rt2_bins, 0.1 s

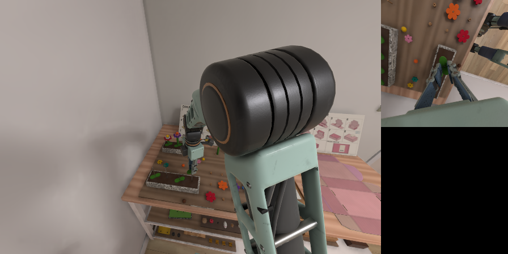R 399 241 177, 0 0 -100, -78 -63 0, 17. Base. Camera 5 156 720, 79 19 -58, 24 -97 0

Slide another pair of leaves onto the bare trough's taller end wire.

0 128 128 124 128 128 128 230 128 128 128
